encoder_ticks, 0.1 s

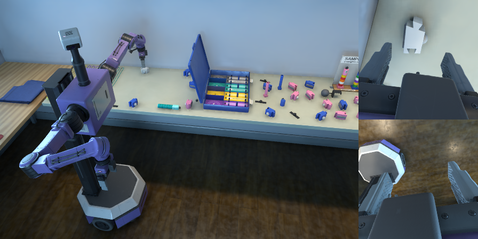R joints 103 102 96 117 43 139 142, 350 -481 250, 0 0 -100, 0 -100 0, 94. L joints 151 64 -79 55 42 -72 -58, 104 825 95, 0 0 -100, 32 -95 0, 84. Torso joints 687. Base. Camera 876 -1230 1298, -18 74 -65, 98 19 -5
3224,3214,3143,3375,2537,3632,3661,94,3761,2773,1148,2672,2531,1230,1392,84,687,0,0,2048

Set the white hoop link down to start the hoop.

3224,3213,3145,3377,2536,3634,3661,94,3734,2835,1194,2605,2507,1231,1408,50,687,0,0,2048
